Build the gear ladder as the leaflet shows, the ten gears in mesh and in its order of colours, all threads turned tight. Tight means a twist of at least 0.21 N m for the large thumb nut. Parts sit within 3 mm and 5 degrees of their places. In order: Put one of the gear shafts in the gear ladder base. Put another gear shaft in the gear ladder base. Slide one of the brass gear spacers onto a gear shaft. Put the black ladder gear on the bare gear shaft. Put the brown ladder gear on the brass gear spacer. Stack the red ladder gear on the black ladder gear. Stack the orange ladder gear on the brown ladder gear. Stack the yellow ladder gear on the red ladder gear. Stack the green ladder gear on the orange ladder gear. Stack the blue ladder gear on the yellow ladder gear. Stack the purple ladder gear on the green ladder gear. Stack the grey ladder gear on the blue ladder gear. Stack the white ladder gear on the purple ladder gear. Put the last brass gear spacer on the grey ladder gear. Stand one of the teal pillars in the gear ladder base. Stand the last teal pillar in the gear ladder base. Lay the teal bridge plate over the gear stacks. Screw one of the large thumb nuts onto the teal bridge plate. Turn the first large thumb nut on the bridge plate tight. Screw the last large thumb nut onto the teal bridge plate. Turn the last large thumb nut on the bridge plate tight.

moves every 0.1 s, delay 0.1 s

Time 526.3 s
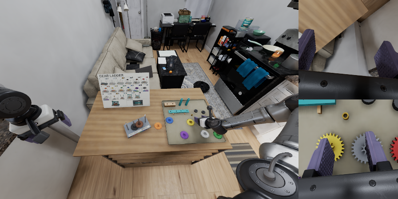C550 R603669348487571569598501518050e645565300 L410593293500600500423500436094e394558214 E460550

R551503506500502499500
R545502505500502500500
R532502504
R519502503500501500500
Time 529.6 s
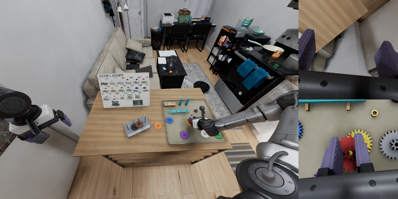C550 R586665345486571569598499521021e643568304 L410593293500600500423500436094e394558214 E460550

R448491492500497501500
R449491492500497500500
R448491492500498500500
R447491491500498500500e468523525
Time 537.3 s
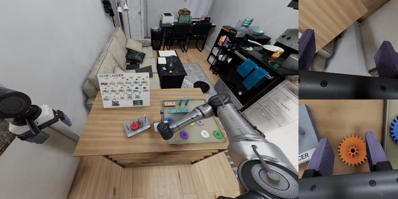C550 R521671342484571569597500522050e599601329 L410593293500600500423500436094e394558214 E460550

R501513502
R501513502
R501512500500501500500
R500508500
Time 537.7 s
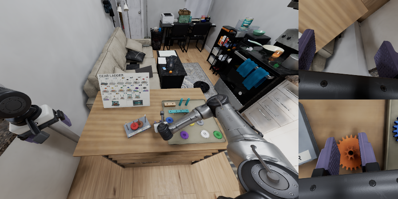C550 R522676343484571569598500522031e597603329 L410593293500600500423500436094e394558214 E460550

R499504500
hold
hold
R500500500500500500469
hold
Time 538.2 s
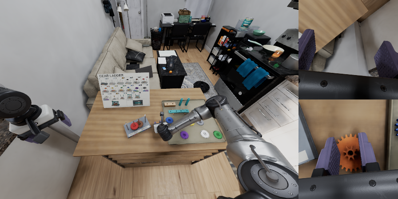C550 R521678343485571569598500521031e597604329 L410593293500600500423500436094e394558214 E460550

hold
hold
hold
hold
R500498500
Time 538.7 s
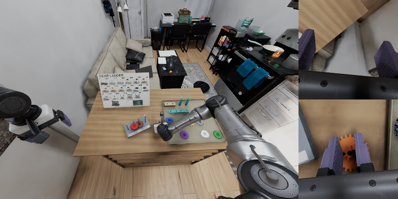C550 R521678343485571569598500521022e597604329 L410593293500600500423500436094e394558214 E460550

R499492500
R497484499500499500500
R486475496500498500500
R474468492500497500500
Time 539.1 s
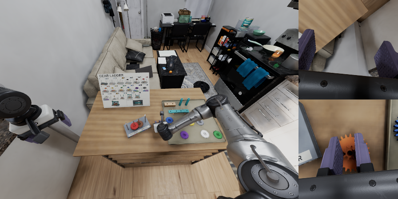C550 R521675343484571569598500522021e597603329 L410593293500600500423500436094e394558214 E460550

R466467489500496500500
R463468488500496500500
R462468488500496500500
R463468488500496500500
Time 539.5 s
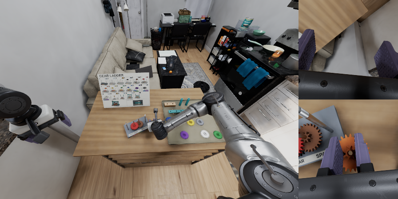C550 R508661338481571568596500527021e589601332 L410593293500600500423500436094e394558214 E460550

R466472489501496500500
R471476490500496500500e473492506
R479482493
R487488497500499500500
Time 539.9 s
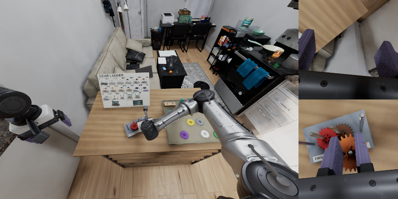C550 R493649334477571567594500533021e576599335 L410593293500600500423500436094e394558214 E460550

R495495499
R499499499
hold
hold
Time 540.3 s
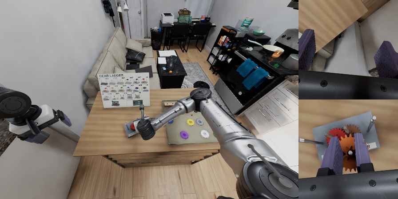C550 R489645333476571567594500534021e573598336 L410593293500600500423500436094e394558214 E460550

R495500509
R491500518500499501500
R487501524
R488503525
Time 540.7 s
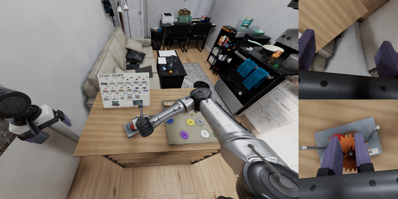C550 R487646338475571566594500534021e573597336 L410593293500600500423500436094e394558214 E460550

R492505516
R497507506
R500508501
R500506500
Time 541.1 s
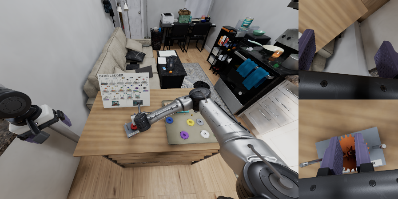C550 R484648343475571566594501535021e571597336 L410593293500600500423500436094e394558214 E460550

R500503500
hold
hold
R501506499
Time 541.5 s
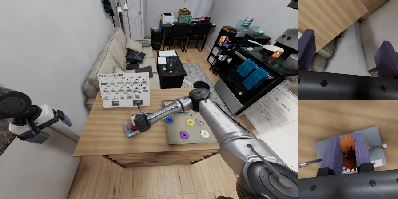C550 R484649344475570566594501535021e571598336 L410593293500600500423500436094e394558214 E460550

R501513499500501499500
R501520499
R500525500500500500500
R500526500
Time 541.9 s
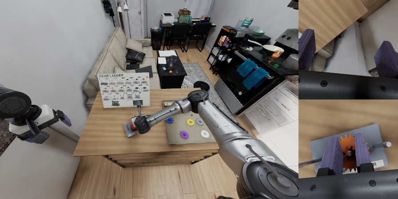C550 R484656343476571567594500534021e571600335 L410593293500600500423500436094e394558214 E460550

R500523500
R500517500
R500512500
R500509500
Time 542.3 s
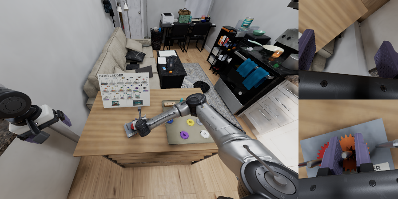C550 R484665343476571567594500534021e570605333 L410593293500600500423500436094e394558214 E460550

R500506499
R500503500
hold
R500500500
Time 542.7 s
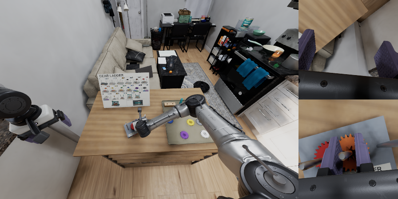C550 R484667343476571567594500534021e569606333 L410593293500600500423500436094e394558214 E460550

hold
R500500500500500500510
hold
hold
hold
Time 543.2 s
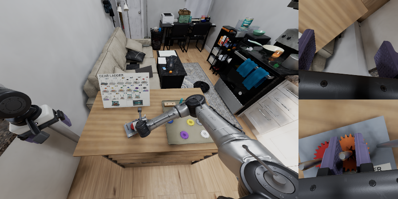C550 R484667343476571567594500534021e569606333 L410593293500600500423500436094e394558214 E460550

hold
hold
R500499499
R503493494
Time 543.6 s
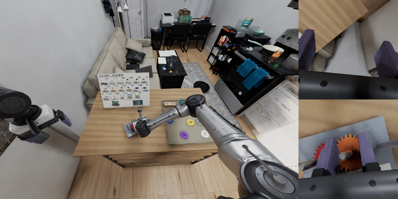C550 R484667343476571567594500534031e569606333 L410593293500600500423500436094e394558214 E460550

R506486488
R508481483
R511480482
R520485488500502500500
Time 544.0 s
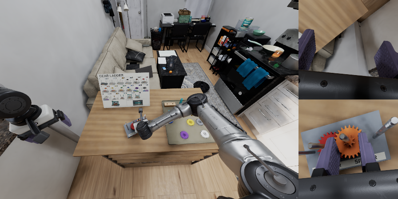C550 R486662339476571567594500534031e571605333 L410593293500600500423500436094e394558214 E460550

R531493495500504500519e523492502
R542501502500506500500
R550505506500507500500
R554507508500507499500
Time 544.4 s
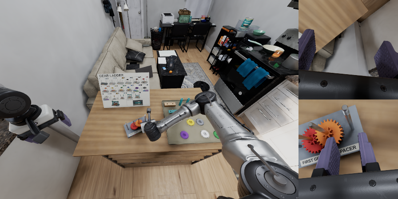C550 R502658336480570568596500528031e581602334 L410593293500600500423500436094e394558214 E460550

R554507508500507500500
R552507509500507500500
R553507509500507500500
R553507508500508500500
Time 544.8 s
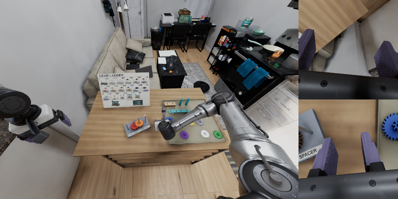C550 R525661340487571570598500518044e601598330 L410593293500600500423500436094e394558214 E460550

R553507508500508500500
R552507508500507500500
R553507508500507500500
R553507508499507499500
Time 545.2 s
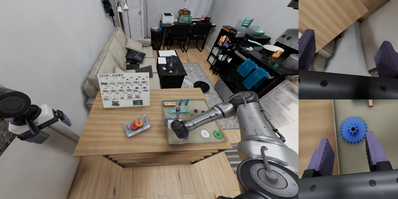C550 R549664343495571571600500506050e618591323 L410593293500600500423500436094e394558214 E460550

R553507508499507499500
R553507509500507500500
R553507508500508500500
R549506508500507500500
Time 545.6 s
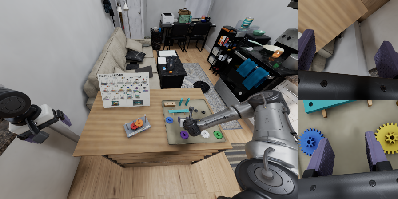C550 R572667346503571570600500495050e631582315 L410593293500600500423500436094e394558214 E460550

R542505507500506500500
R531504504500504500500
R519503503500503500500
R509501501
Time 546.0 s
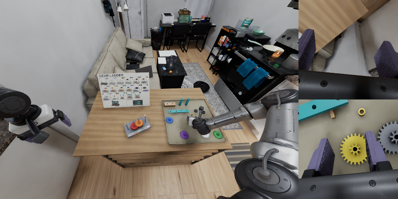C550 R588669349509571570599500488050e637575310 L410593293500600500423500436094e394558214 E460550

hold
hold
hold
R499506501500500500481
R499511502
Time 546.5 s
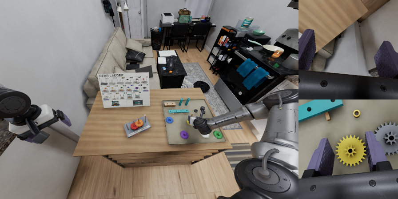C550 R590669349509571570599500487050e638574309 L410593293500600500423500436094e394558214 E460550

R498514502501500500500
R499513502
R500511501
R500508500
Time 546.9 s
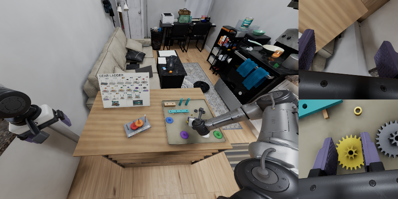C550 R589675350509570570599500487034e635578312 L410593293500600500423500436094e394558214 E460550

R500505500
hold
hold
R500500500500500500469
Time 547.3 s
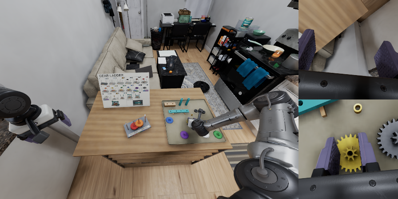C550 R589677350509570570599500487031e635580312 L410593293500600500423500436094e394558214 E460550

hold
hold
hold
hold
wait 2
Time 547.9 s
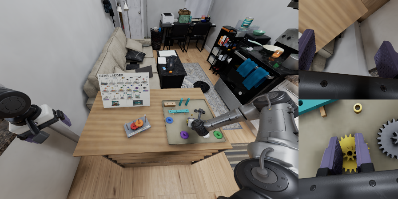C550 R589677350509570570599500487022e634580312 L410593293500600500423500436094e394558214 E460550

hold
R500498500
R499492500
R495486499500499500500
R482483497500497500500
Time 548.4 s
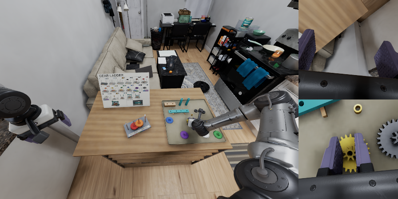C550 R589676350509570570599500487021e635579312 L410593293500600500423500436094e394558214 E460550

R468483494500496500500
R456485491500495500500
R451487490500494500500e482512515
R450488490500493500500e478513517
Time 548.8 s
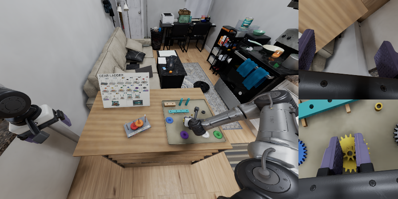C550 R577669347505571571600500492021e633580313 L410593293500600500423500436094e394558214 E460550

R450487491500493500500e476515516
R450489490500494500500
R449489490500494500500
R449488490500493500500
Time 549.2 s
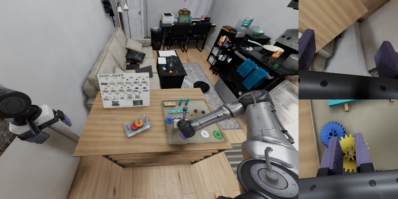C550 R555664343499571571600500502021e623587321 L410593293500600500423500436094e394558214 E460550

R450488490500493500500
R450488490500493500500
R450488489500494500500
R449488490500494500500
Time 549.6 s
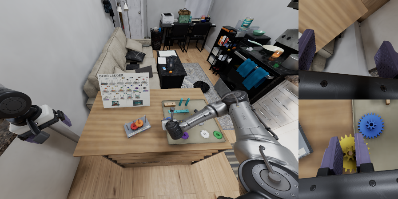C550 R533659339491571570599500512021e609594328 L410593293500600500423500436094e394558214 E460550

R449488490500493500500
R450488490500493501500e456506511
R451488490500494501500
R451488490500494500500
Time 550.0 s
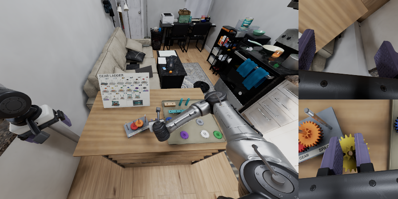C550 R510653334484571569598500522021e590599333 L410593293500600500423500436094e394558214 E460550

R451488489500493500500
R454489490500494500500
R460490492500495500500
R471493494500496500500
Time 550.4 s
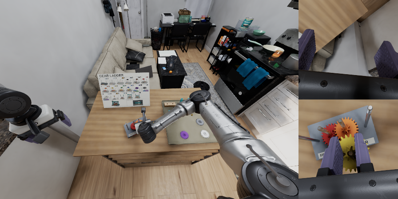C550 R489648330478571567595500531021e571601335 L410593293500600500423500436094e394558214 E460550

R483496496500497500500
R493498498
hold
hold
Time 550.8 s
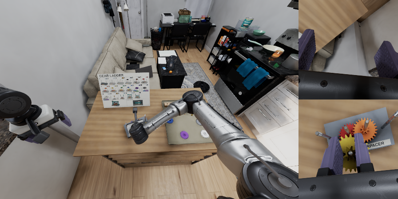C550 R480646328476571566594499535021e563601335 L410593293500600500423500436094e394558214 E460550

R500500500
R499500501
R496500509
R492500517
R489501523500501501500
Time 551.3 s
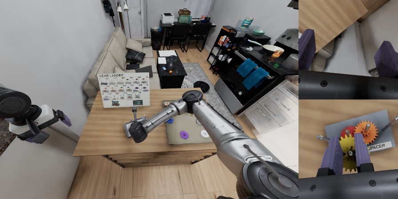C550 R479646331476571566594499535021e563600335 L410593293500600500423500436094e394558214 E460550

R488502524
R493505516
R497507506
R500507500
